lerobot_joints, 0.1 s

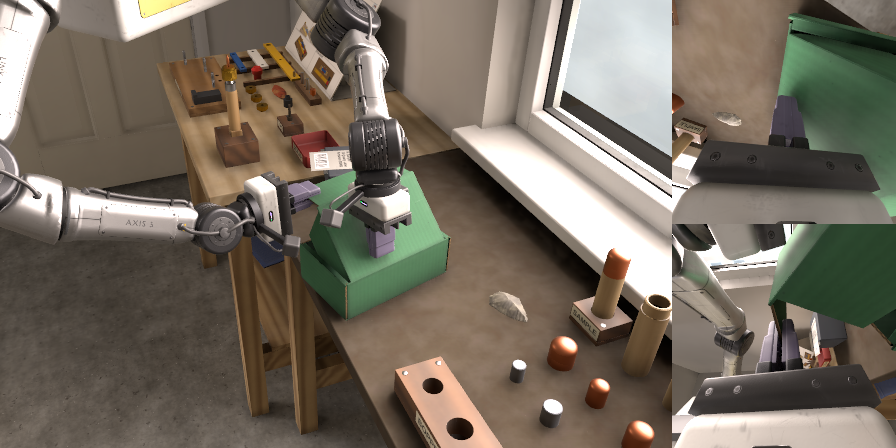R joints 34 53 -78 104 26 25 105, 439 -131 160, 42 91 0, 9 -4 -100, 2. L joints 62 -13 -80 44 55 -74 -57, 580 -139 109, 13 -6 -99, -90 42 -14, 0. Torso joints 411. Base. Camera 951 -883 738, -43 70 -58, 86 52 -1
{"right_j1.pos": 33.9, "right_j2.pos": 53.3, "right_j3.pos": -77.6, "right_j4.pos": 104.2, "right_j5.pos": 25.9, "right_j6.pos": 25.0, "right_j7.pos": 105.2, "right_grip.pos": 3, "left_j1.pos": 62.1, "left_j2.pos": -12.5, "left_j3.pos": -80.2, "left_j4.pos": 44.1, "left_j5.pos": 55.3, "left_j6.pos": -74.1, "left_j7.pos": -57.5, "left_grip.pos": 0, "t1.pos": 410.8, "forward.pos": 0.0, "left.pos": 0.0, "turn_left.pos": 0.0}

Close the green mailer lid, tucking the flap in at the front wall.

{"right_j1.pos": 30.3, "right_j2.pos": 51.6, "right_j3.pos": -73.6, "right_j4.pos": 101.2, "right_j5.pos": 19.9, "right_j6.pos": 26.0, "right_j7.pos": 92.0, "right_grip.pos": 3, "left_j1.pos": 62.0, "left_j2.pos": -12.5, "left_j3.pos": -80.3, "left_j4.pos": 44.3, "left_j5.pos": 55.4, "left_j6.pos": -74.3, "left_j7.pos": -57.4, "left_grip.pos": 2, "t1.pos": 410.8, "forward.pos": 0.0, "left.pos": 0.0, "turn_left.pos": 0.0}
